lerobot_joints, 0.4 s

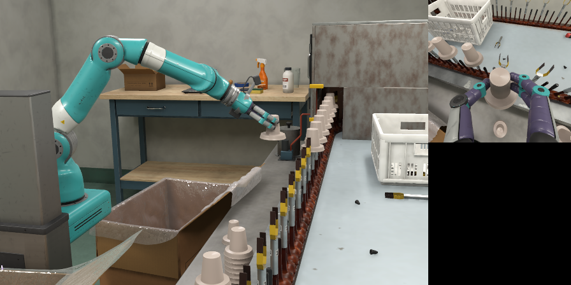R joints 70 27 88 -3 11 88, 262 -567 363, 28 -78 -56, -94 -34 0, 27, tips 0 -20 122, 10 21 123, -10 22 123. Torso joints 550. Camera -1197 -815 635, 94 27 -22, 27 -96 -3
{"j1.pos": 70.3, "j2.pos": 26.8, "j3.pos": 88.3, "j4.pos": -3.3, "j5.pos": 10.7, "j6.pos": 88.0, "grip.pos": 25, "thumb_x.pos": 0.0, "thumb_y.pos": -20.1, "thumb_z.pos": 122.0, "index_x.pos": 9.7, "index_y.pos": 20.5, "index_z.pos": 123.0, "middle_x.pos": -9.7, "middle_y.pos": 22.0, "middle_z.pos": 123.0, "t1.pos": 549.6}

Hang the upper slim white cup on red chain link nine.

{"j1.pos": 70.7, "j2.pos": 32.0, "j3.pos": 77.1, "j4.pos": -4.5, "j5.pos": 16.6, "j6.pos": 86.0, "grip.pos": 11, "thumb_x.pos": 0.0, "thumb_y.pos": -8.9, "thumb_z.pos": 118.4, "index_x.pos": 9.7, "index_y.pos": 13.3, "index_z.pos": 121.3, "middle_x.pos": -9.7, "middle_y.pos": 12.3, "middle_z.pos": 120.3, "t1.pos": 549.6}
